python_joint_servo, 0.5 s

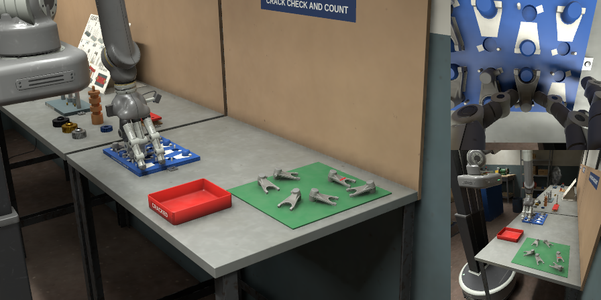R joints -46 55 -5 123 19 3 110, 368 255 36, 3 -3 -100, 5 -100 3, 23, tips 0 -24 175, 30 96 176, 0 22 178, -30 101 174. Torso joints 945. Base. Camera -252 -1370 652, 46 82 -34, 86 -50 -5
arm.servo_j([-0.803, 0.953, -0.080, 2.139, 0.339, 0.059, 1.912])
arm.gripper.move(0.023)
arm.move_thumb(0.000, -0.024, 0.175)
arm.move_index(0.030, 0.096, 0.176)
arm.move_middle(0.000, 0.022, 0.178)
arm.move_ring(-0.030, 0.101, 0.174)
torso.move(0.945)
base.move(0.000, 0.000, 0.000)

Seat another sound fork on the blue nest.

arm.servo_j([-0.809, 0.956, -0.084, 2.137, 0.340, 0.061, 1.913])
arm.gripper.move(0.030)
arm.move_thumb(0.000, -0.030, 0.176)
arm.move_index(0.030, 0.101, 0.173)
arm.move_middle(0.000, 0.023, 0.178)
arm.move_ring(-0.030, 0.106, 0.172)
